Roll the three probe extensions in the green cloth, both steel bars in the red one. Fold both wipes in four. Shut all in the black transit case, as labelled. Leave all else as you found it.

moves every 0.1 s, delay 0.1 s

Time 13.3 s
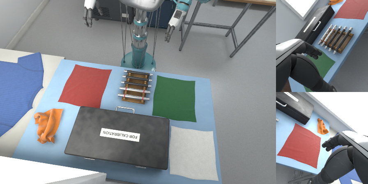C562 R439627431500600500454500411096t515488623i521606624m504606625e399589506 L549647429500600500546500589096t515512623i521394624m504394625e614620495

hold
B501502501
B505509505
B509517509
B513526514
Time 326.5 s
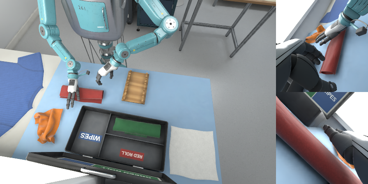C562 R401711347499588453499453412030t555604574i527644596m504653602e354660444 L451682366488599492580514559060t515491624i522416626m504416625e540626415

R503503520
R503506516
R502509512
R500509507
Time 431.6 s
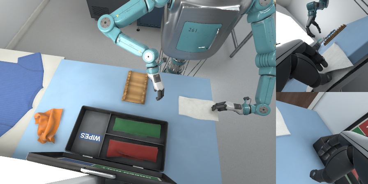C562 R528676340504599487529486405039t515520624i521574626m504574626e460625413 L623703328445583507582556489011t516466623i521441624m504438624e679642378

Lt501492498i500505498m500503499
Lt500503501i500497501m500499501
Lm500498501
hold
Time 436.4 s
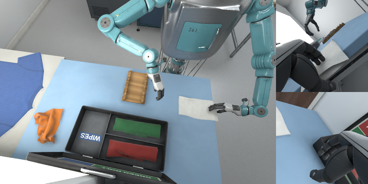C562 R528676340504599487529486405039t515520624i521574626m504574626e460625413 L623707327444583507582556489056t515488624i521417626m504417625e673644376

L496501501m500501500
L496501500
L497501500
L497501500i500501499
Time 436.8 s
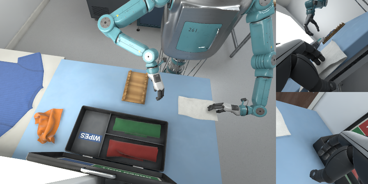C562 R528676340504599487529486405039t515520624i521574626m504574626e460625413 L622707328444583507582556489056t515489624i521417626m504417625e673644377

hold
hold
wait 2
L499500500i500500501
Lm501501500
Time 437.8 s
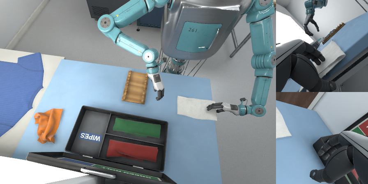C562 R528676340504599487529486405039t515520624i521574626m504574626e460625413 L621707328445583507582556489056t515489624i521418626m505418625e674644377

L497498500m499500500
Lt500499500
L498499500i500501500
L498498500t500497500i500503500m500503500
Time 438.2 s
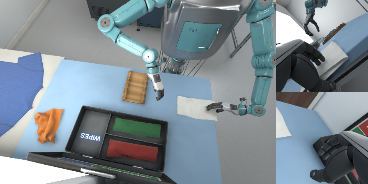C562 R528676340504599487529486405039t515520624i521574626m504574626e460625413 L620707328445583507582556489055t515488624i521418626m504418625e675644377

Lt500497500i500502500m500501500
L500498500t500491499i500505499m500503499
L501498500t500496500i500504500m500504500
L502497500t500496500m500502500
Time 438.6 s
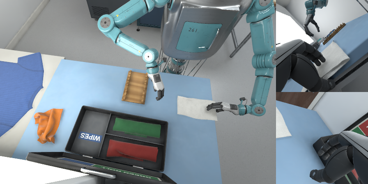C562 R528676340504599487529486405039t515520624i521574626m504574626e460625413 L619706328445583507582556489044t515482624i521423625m504422625e676644378

L502497500t500500501e504496498
L502498500t500497500i500505500m500504500e503496498
L503498499t500497500e502498499
L502498500t500495500i500506500m500504500
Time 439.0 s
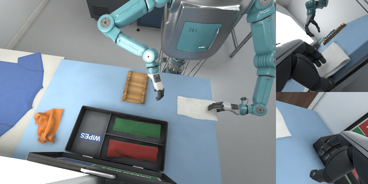C562 R528676340504599487529486405039t515520624i521574626m504574626e460625413 L620705328445583507582556489038t515480624i521427626m504426625e677643377

L502498500t500496500m500504500
L502498500t500496500i500505500m500504500
L502498500t500496500m500504500
L502498500t500496500i500504500m500504500
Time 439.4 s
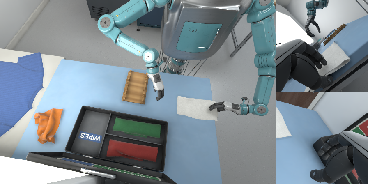C562 R528676340504599487529486405039t515520624i521574626m504574626e460625413 L621704328445583507582556489028t515475625i521433626m504430625e678642378

L502498500t500496500i500503500m500504500
L502498500t500499499m500499500
Lt500494499i500505499m500501500
Lt500499500i500501500m500502500
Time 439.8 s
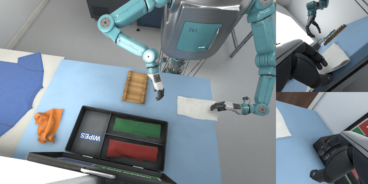C562 R528676340504599487529486405039t515520624i521574626m504574626e460625413 L622703328445583507582556489021t516471624i521437625m504432625e679642378

Lt500499500i500502500m500501500
Lt500493498i500505498m500503499
Lt500501500i500501500m500500501
Lt500496499i500502499m500501500
L500499499t500495499i500503499m500502499
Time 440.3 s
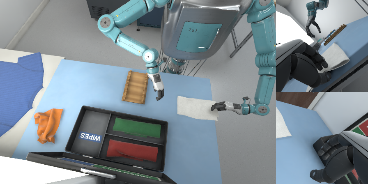C562 R528676340504599487529486405039t515520624i521574626m504574626e460625413 L622703328445583507582556489015t515467623i521440625m504435625e679642378

Lt500502501i500497501m500502500
L500500500t499505502
Li500499501
L500500500t500502500i500504500m500505500
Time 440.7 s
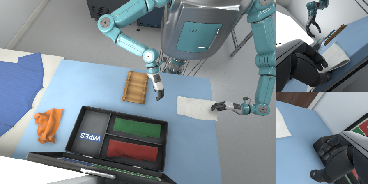C562 R528676340504599487529486405039t515520624i521574626m504574626e460625413 L622703328445583507582556489017t515470625i521438625m504436625e679642378

L501499500i500505500
Li500505500m500505500
L501499500i500505500m500505500
Li500505500m500505500
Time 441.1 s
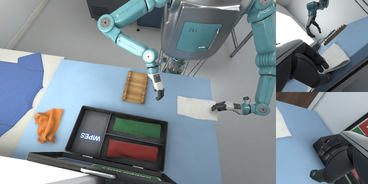C562 R528676340504599487529486405039t515520624i521574626m504574626e460625413 L622702328445583507582556489011t515470624i521445626m504443625e679642378

Li500505500m500505500
Li500506499m500505500
Li500506499m500505500
Lm500505500
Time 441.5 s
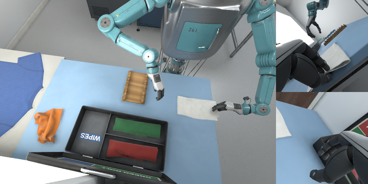C562 R528676340504599487529486405039t515520624i521574626m504574626e460625413 L622702328445583507582556489005t515470624i521451625m504449626e679642378

Lt500496499i500502499m500501499
Lt501488498i499506498m500503498
Lt502481495i498510496m500505497
Lt502482494i498512495
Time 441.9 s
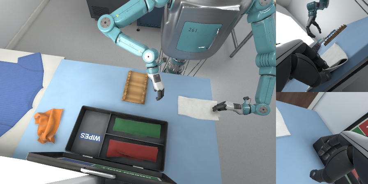C562 R528676340504599487529486405039t515520624i521574626m504574626e460625413 L622702328445583507582556489000t515466624i520452625m504452624e679642378

Lt502481494i499514494m501505498
Lm501505498
hold
Lt503481493i500515493m500506497
hold
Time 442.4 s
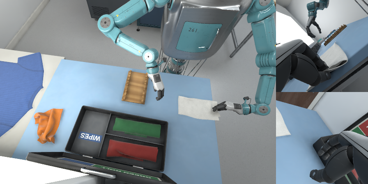C562 R528676340504599487529486405039t515520624i521574626m504574626e460625413 L622702328445583507582556489000t515465624i520451625m504453625e679642378

L499499500
L497497500500499498500t502481493
L495494501500499497500
L495491501500499496500
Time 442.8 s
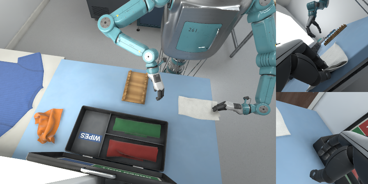C562 R528676340504599487529486405039t515520624i521574626m504574626e460625413 L622701328446584506583554490000t515465624i520451625m503454624e681641379

L494489501500498495500
L493487501499498495500
L492487501499498495500
L492487501500498495500
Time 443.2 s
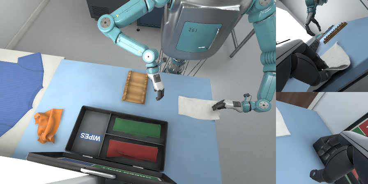C562 R528676340504599487529486405039t515520624i521574626m504574626e460625413 L619697328452588505587548492000t515465624i520451625m503454624e687638380

L493488501500498496500
L494490501499498496500
L496492501
L497494500500499498500
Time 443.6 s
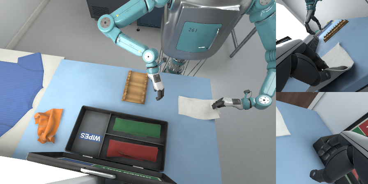C562 R528676340504599487529486405039t515520624i521574626m504574626e460625413 L617692329458591502591542494000t515465624i520451625m503454624e690635381

hold
hold
hold
hold
L499496500500499500500e503495499
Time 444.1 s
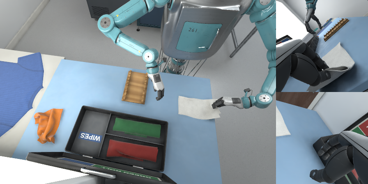C562 R528676340504599487529486405039t515520624i521574626m504574626e460625413 L616691328459591502591541495000t515465624i520451625m503454624e690634380

L497491500500498499500
L495485500500498499500
L494480500500497498500
L493475500500496498500
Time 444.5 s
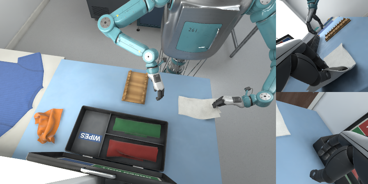C562 R528676340504599487529486405039t515520624i521574626m504574626e460625413 L615686328460592501592540497000t515465624i520451625m503454624e693631380

L492472500500495498500
L492472500500494498500
L492471500500494498500
L492471500500495498500e506480495
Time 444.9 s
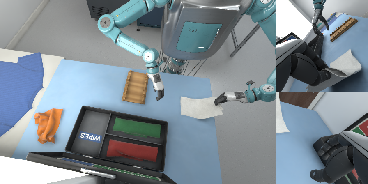C562 R528676340504599487529486405039t515520624i521574626m504574626e460625413 L611675328464593498593536505000t515465624i520451625m503454624e697624380

L491471499501495498500
L492471499501495498500
L492472499500495498500
L493472497500494498500
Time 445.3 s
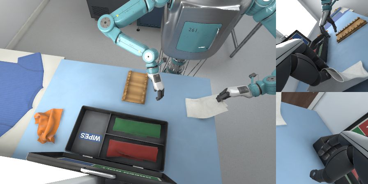C562 R528676340504599487529486405039t515520624i521574626m504574626e460625413 L608662328467594496594533512000t515465624i520451625m503454624e699616378

L495474496500493499500
L497477495499490501500
L498480495499488502500
L499481494499487503500
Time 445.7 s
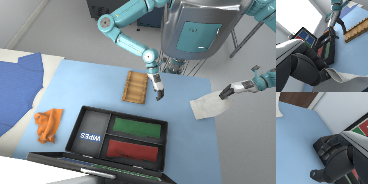C562 R528676340504599487529486405039t515520624i521574626m504574626e460625413 L606652326468594491591533523000t515465624i520451625m503454624e700610378

L500481493499487503500
L500481493499487503500
L500481493499487502500e505487502
L500483493499487502500e503489501
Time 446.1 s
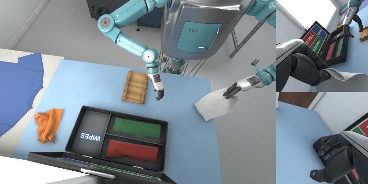C562 R528676340504599487529486405039t515520624i521574626m504574626e460625413 L606644323467593483584537540000t515465624i520451625m503454624e702606379

L500483493499487503500
L500484494499487503500
L500485494499487502500
L500487494499487502500
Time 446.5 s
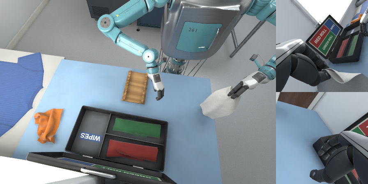C562 R528676340504599487529486405039t515520624i521574626m504574626e460625413 L606636320468591476574540554000t514465624i520451625m503454624e703604379

L499488495499487501500
L499489495498487501500
L500489495498487501500
L500490495499487501500
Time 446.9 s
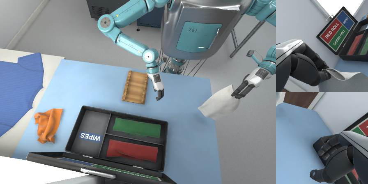C562 R528676340504599487529486405039t515520624i521574626m504574626e460625413 L606631317471590468561543566000t514465624i520451625m503454624e701606377

L500490495499487501500
L500490495498487501500
L499490496498487501500
L499491496499488501500
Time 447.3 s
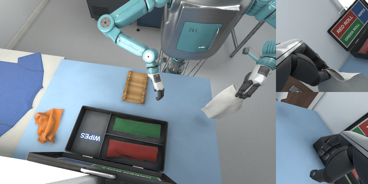C562 R528676340504599487529486405039t515520624i521574626m504574626e460625413 L606627315477589461547545576000t514465624i520451625m503454624e697607374

L500493496499489501500e491497491
L500495497499492501500
L500496499499495500500
hold
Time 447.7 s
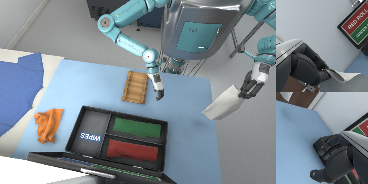C562 R528676340504599487529486405039t515520624i521574626m504574626e460625413 L606624313481588457535547581000t514465624i520452625m503454624e694606371

L500499500500499500500
hold
hold
hold
